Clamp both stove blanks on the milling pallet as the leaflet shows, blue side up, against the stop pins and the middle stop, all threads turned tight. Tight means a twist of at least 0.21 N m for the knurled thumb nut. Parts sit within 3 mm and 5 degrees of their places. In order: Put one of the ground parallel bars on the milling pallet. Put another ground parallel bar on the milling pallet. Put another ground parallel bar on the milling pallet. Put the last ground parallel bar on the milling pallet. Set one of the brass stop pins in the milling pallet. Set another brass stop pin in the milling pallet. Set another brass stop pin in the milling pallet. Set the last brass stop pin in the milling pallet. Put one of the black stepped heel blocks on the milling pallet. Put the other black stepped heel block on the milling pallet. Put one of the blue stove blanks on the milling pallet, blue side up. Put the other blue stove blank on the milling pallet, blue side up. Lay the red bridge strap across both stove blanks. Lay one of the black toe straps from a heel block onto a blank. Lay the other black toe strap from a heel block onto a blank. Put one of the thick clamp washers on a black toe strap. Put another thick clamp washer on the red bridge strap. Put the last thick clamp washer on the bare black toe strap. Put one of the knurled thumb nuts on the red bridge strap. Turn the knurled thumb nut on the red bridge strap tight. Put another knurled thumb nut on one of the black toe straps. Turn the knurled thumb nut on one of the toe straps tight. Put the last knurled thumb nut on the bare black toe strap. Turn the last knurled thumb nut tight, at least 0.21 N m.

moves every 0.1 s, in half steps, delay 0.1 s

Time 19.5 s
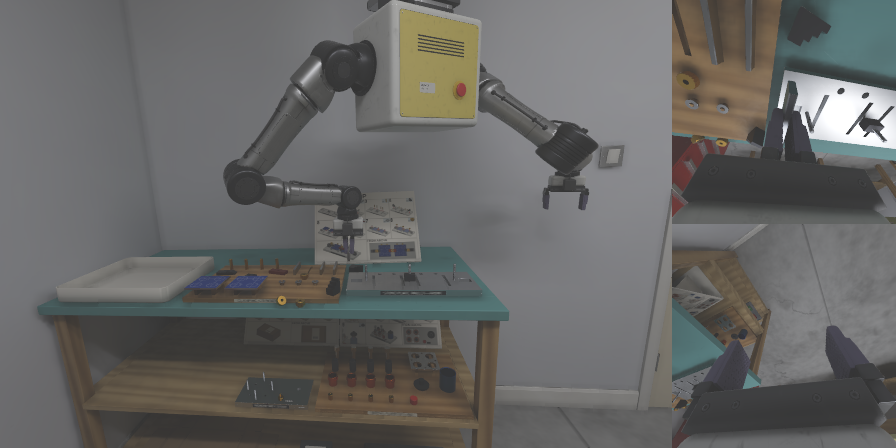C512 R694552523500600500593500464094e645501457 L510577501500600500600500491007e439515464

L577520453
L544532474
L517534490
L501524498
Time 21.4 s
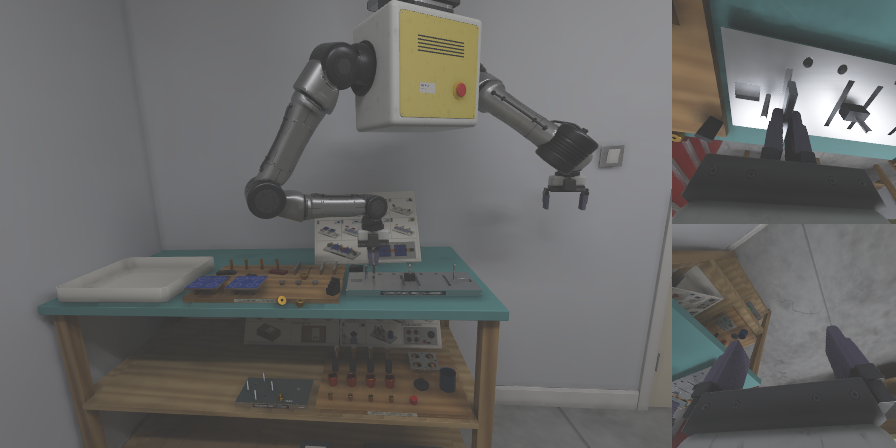C512 R694552523500600500593500464094e645501457 L526584491500600500600500491007e451523461

L500510500
L500510500
L500510500
L500510500
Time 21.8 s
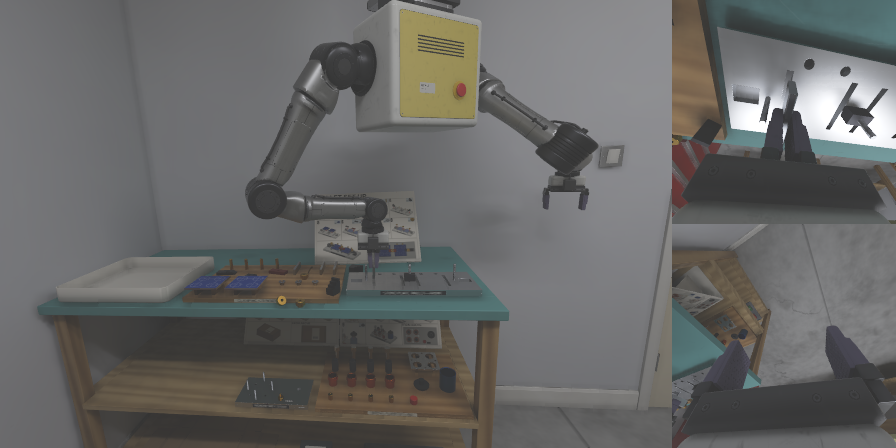C512 R694552523500600500593500464094e645501457 L526586491500600500600500491007e451524461

L500510500
L500510500
L500510500
L500510500
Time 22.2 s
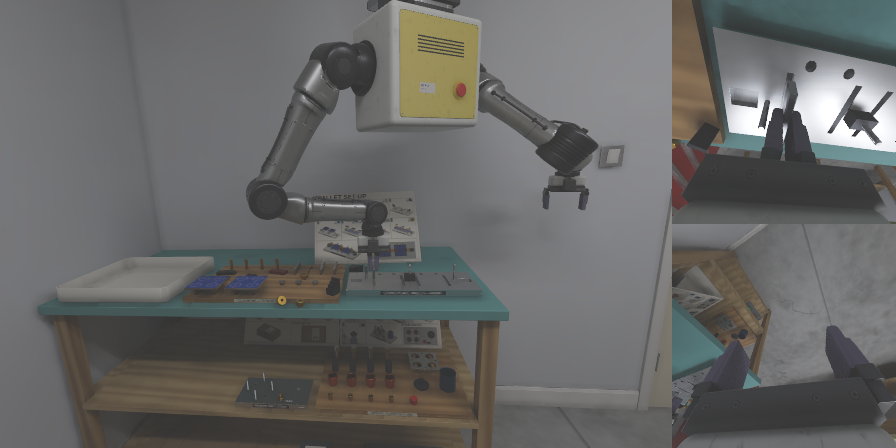C512 R694552523500600500593500464094e645501457 L525589491500600500600500491007e452524461

L500510500
L500510500
L500510500
L500510500
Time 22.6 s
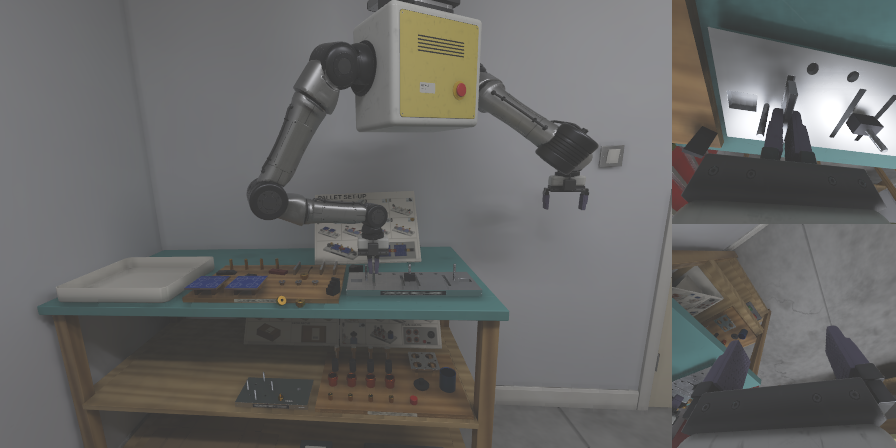C512 R694552523500600500593500464094e645501457 L525591491500600500600500491007e452524461

L500510500
L500510500
L500510500
L500510500e501502506
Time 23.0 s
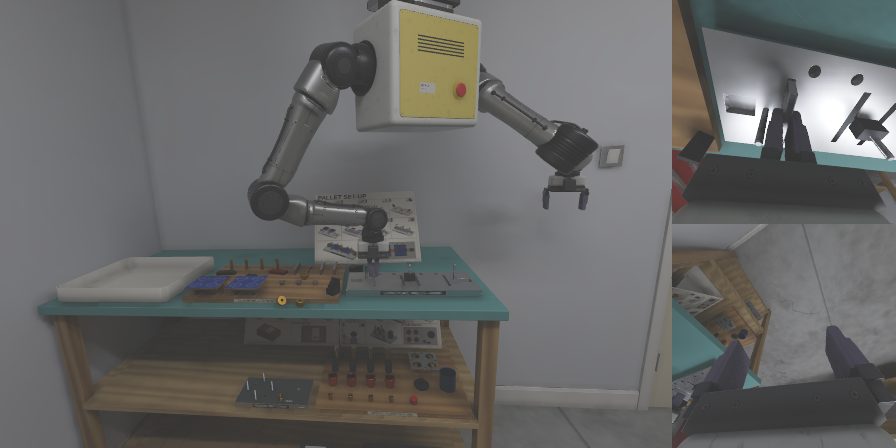C512 R694552523500600500593500464094e645501457 L525593491500600500600500491007e453525461

L500510500e501502506
L500510500e502502504
L500510500e503500502
L500508500
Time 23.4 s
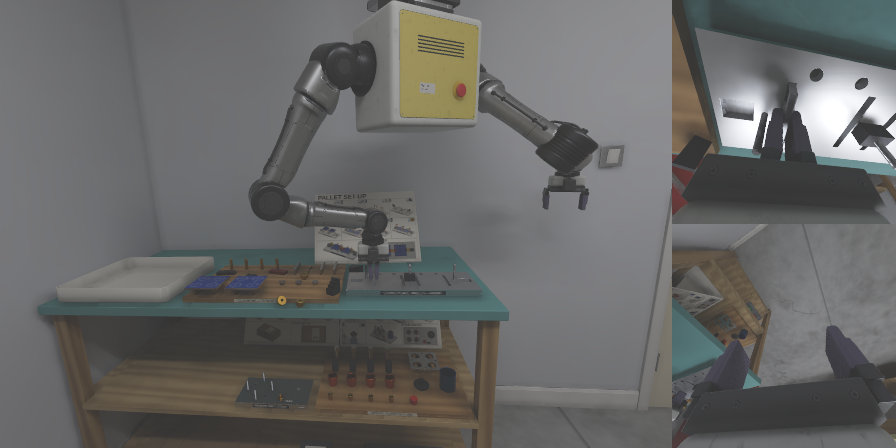C512 R694552523500600500593500464094e645501457 L525596491500600500600500491007e453525462

L500504500
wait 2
L500500500500500500510
L500500500500500500505
hold
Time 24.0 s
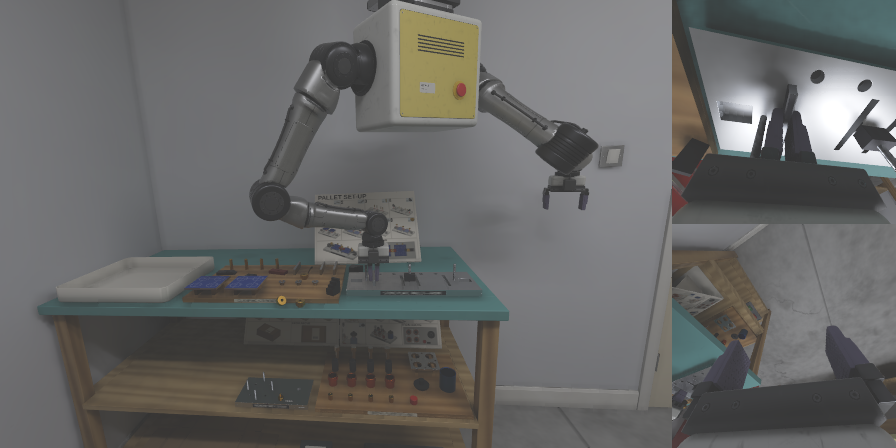C512 R694552523500600500593500464094e645501458 L526597491500600500600500491007e453525462

hold
hold
hold
L500492500
L500476500
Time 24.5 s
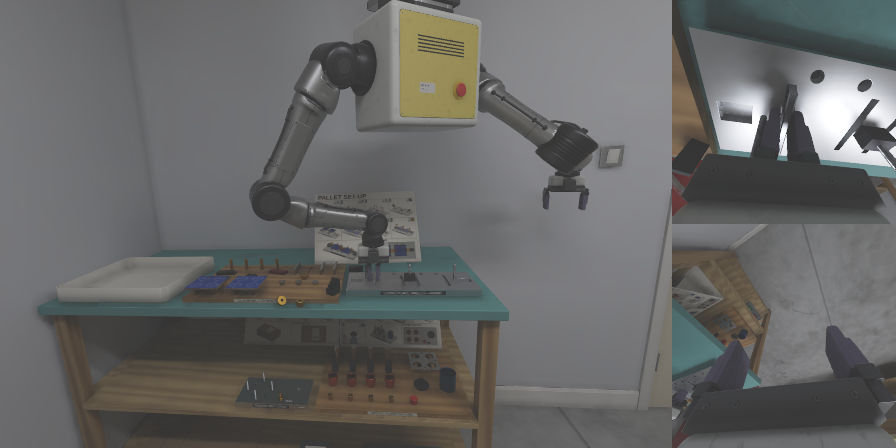C512 R694552523500600500593500464094e645501457 L526597491500600500600500491012e453525462

L497454501
L496434502
L480430515
L454438536e454472518
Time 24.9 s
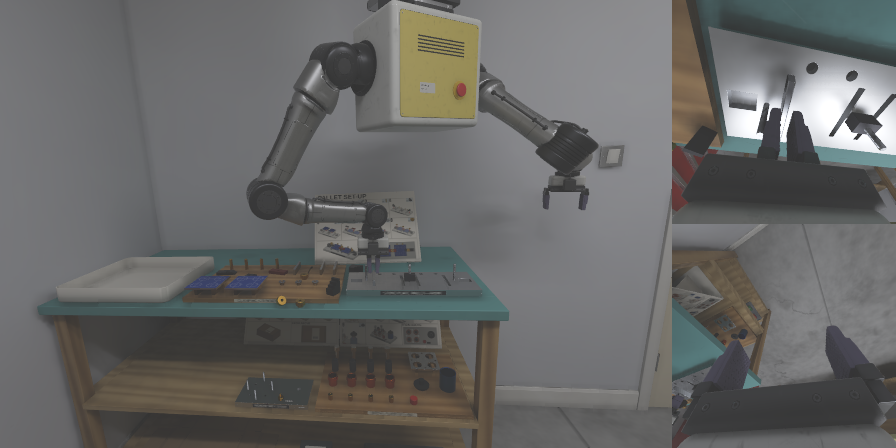C512 R694552523500600500593500464094e645501458 L525588491500600500600500491012e451524461

L426464556502500501513e443462524
L413494569e443458524
L409516571e449458521
L409522571
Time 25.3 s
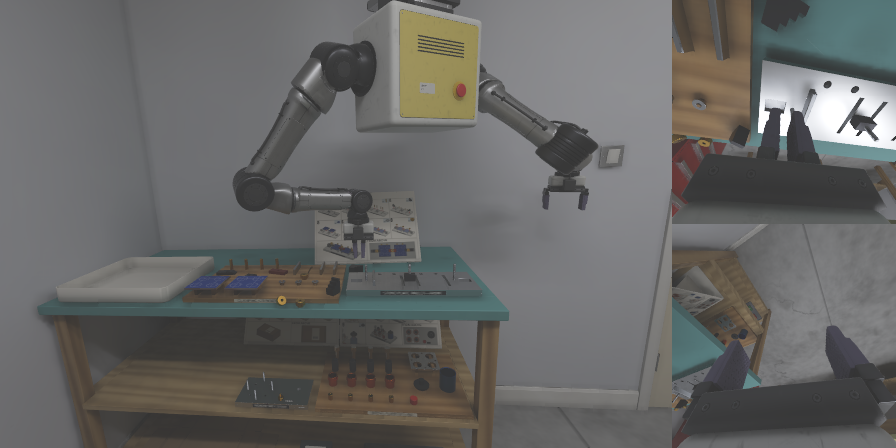C512 R694552523500600500593500464094e645501457 L513580501500600500600500491013e441517465

L417528562
L435536550
L459540533
L482538517
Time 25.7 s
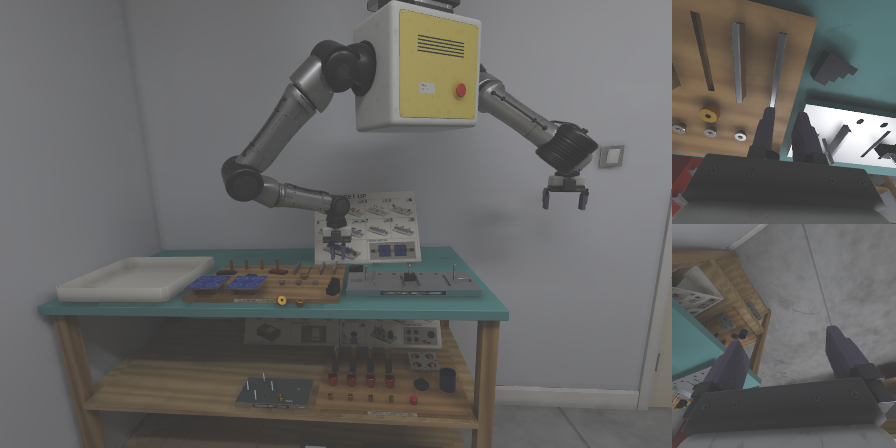C512 R694552523500600500593500464094e645501457 L496586514500600500600500491024e435511468

L495528504
L500514500
hold
L500500500
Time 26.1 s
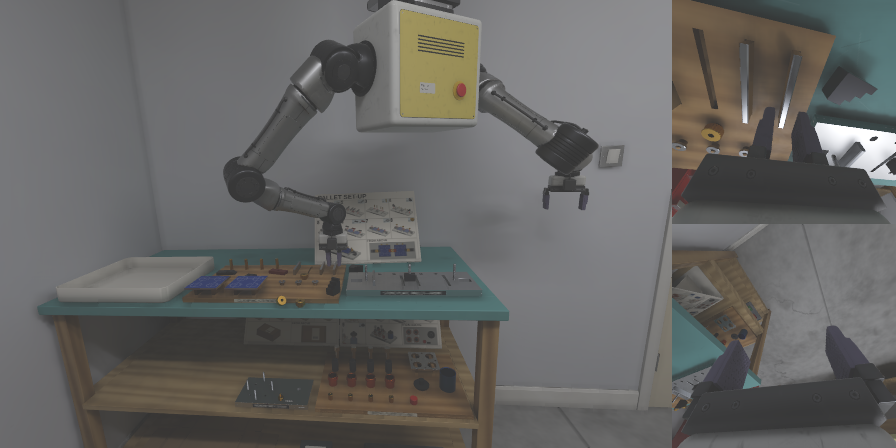C512 R694552523500600500593500464094e645501457 L494592516500600500600500490024e436512469

hold
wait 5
L500512500
L500522500
L500526500
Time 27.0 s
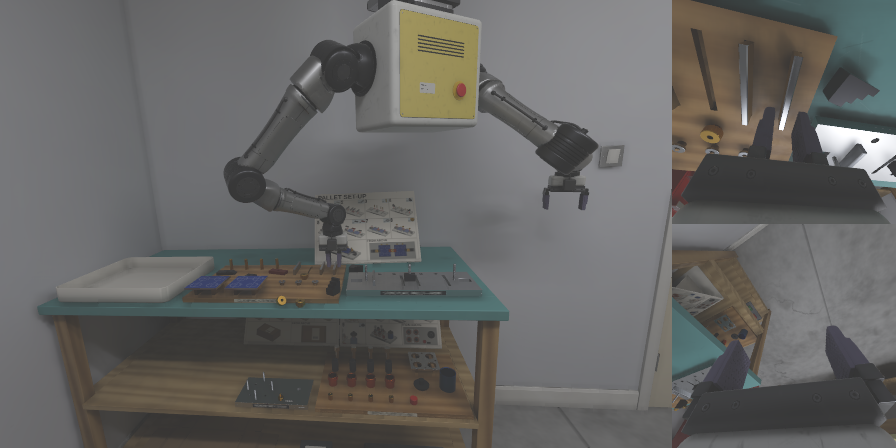C512 R694552523500600500593500464094e645501457 L494593516500600501600500491024e436512469

L500524500499500502476
L500518500
L500510500
hold
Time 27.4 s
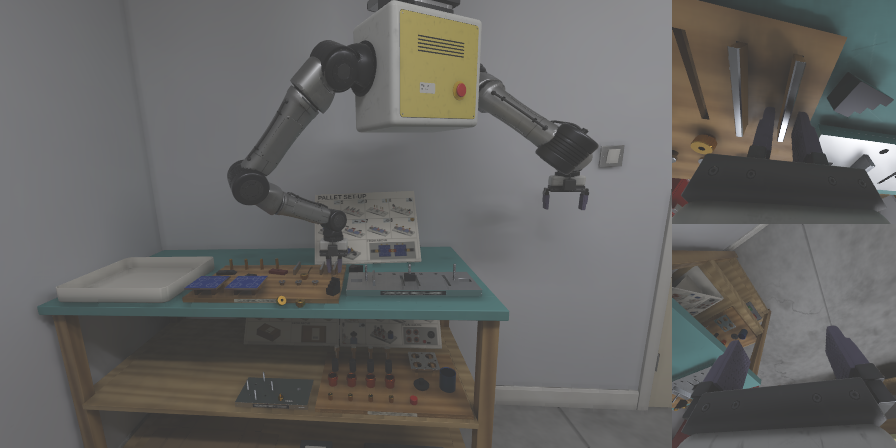C512 R694552523500600500593500464094e645501457 L494598516499600500600501491024e438514470

hold
hold
hold
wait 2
L500478500e489488505
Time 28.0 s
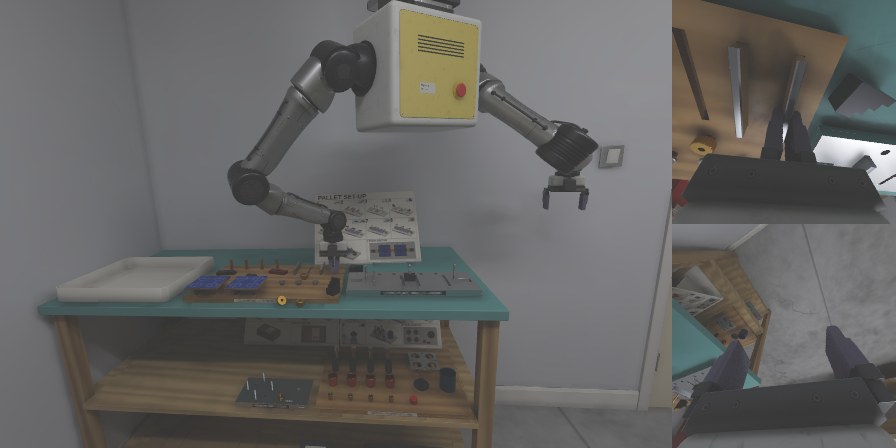C512 R694552523500600500593500464094e645501457 L494598516499600500600501491007e438514469

L503456499
L512428496
L533414486
L569426472
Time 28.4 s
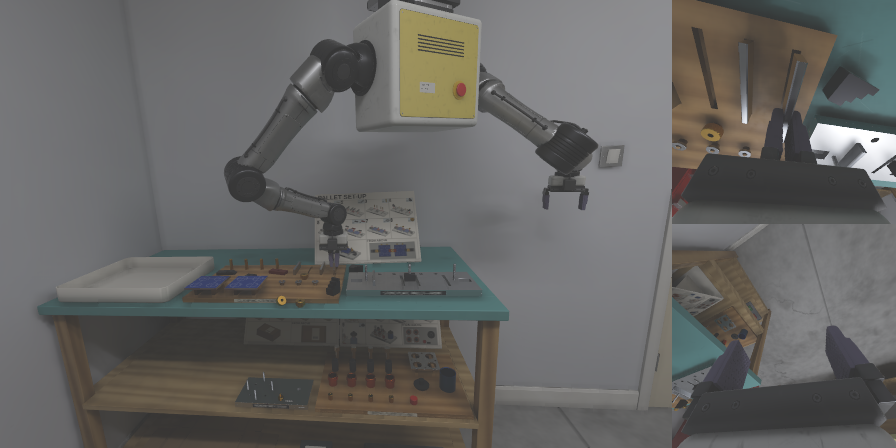C512 R694552523500600500593500464094e645501458 L494590515499600500600501491007e435511470

L602456460
L623480450e564554509
L626488449499500497500e574558511
L623490450e584558508
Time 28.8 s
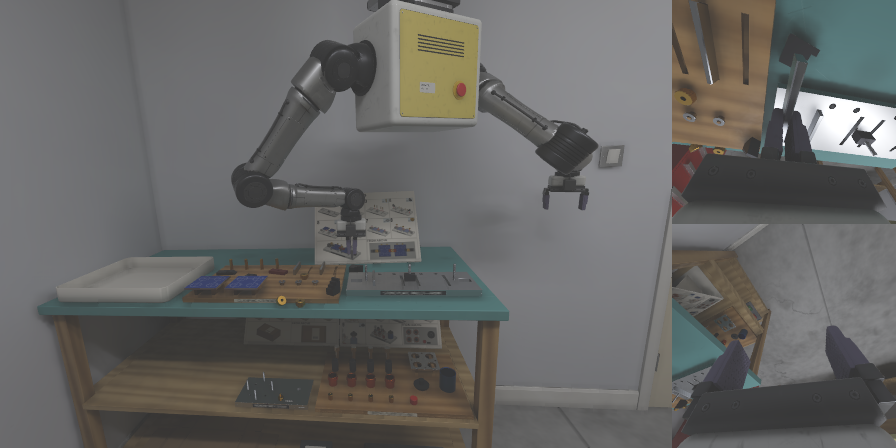C512 R694552523500600500593500464094e645501458 L513579508499600500600501491007e442517470

L627490448e594558500
L627490448e602552499
L626490449e606548497
L623490450e610542494
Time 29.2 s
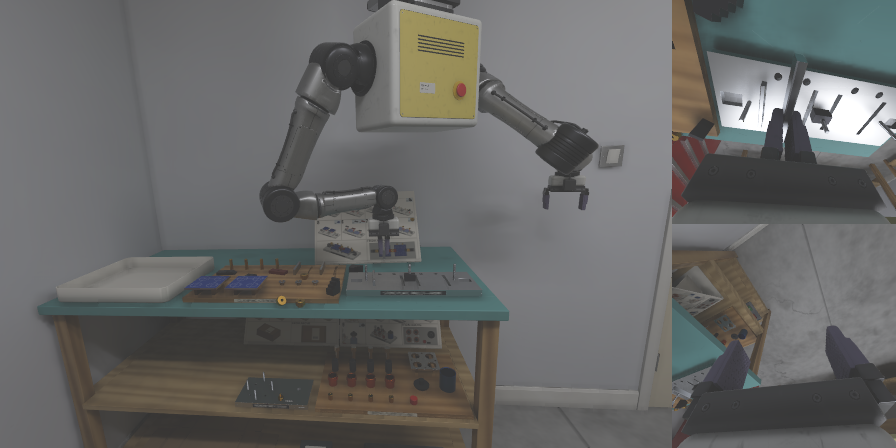C512 R694552523500600500593500464094e645501457 L538577497500600500600500491007e461529470

L623490450e612534491
L624490448e616526489
L620494451e613520487
L603512458e594512486
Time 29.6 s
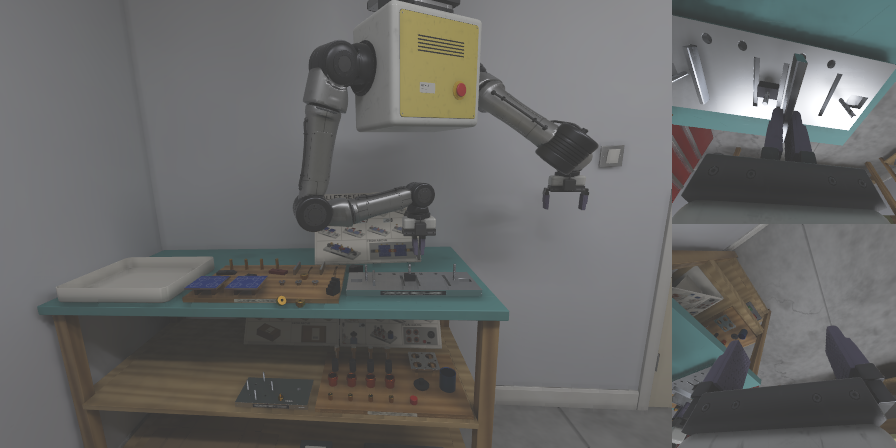C512 R694552523500600500593500464094e645501457 L563576487500600500600500491007e484536469

L579532469501500498500
L546556482
L521568490
L504564498
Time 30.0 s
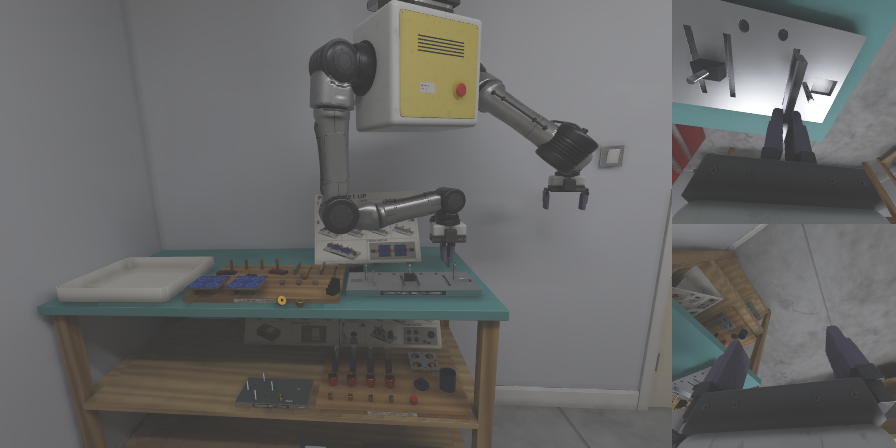C512 R694552523500600500593500464094e645501457 L581581480500600500600500491007e500538466

L498548499
L497526501e498500506
L497510501
hold
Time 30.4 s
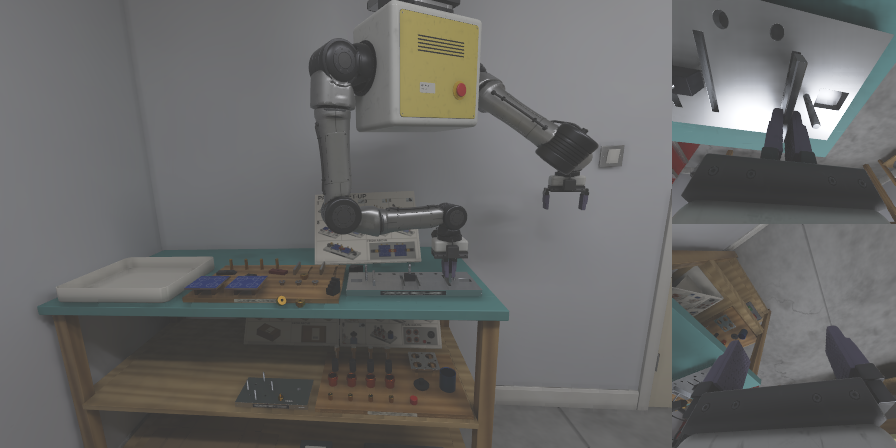C512 R694552523500600500593500464094e645501457 L581592479501600500600499491007e501538465

hold
hold
hold
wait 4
L501500498501500503500
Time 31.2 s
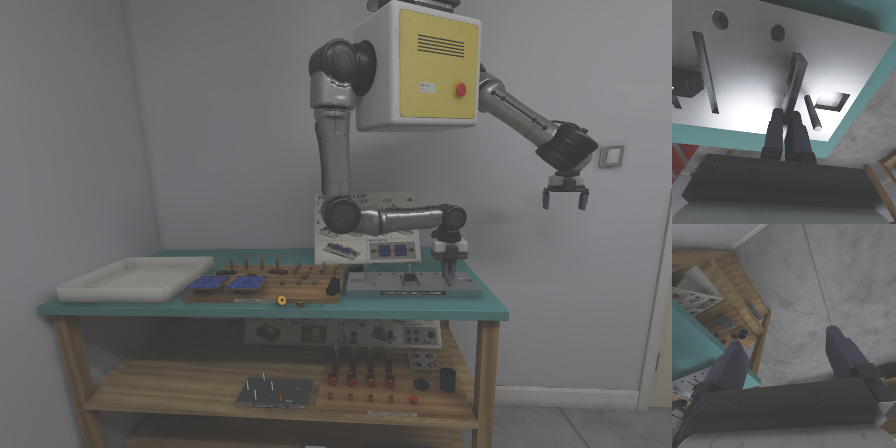C512 R694552523500600500593500464094e645501457 L581592479501600500600499491007e500538466

L501502498
L501506498
L500510500
L500512500
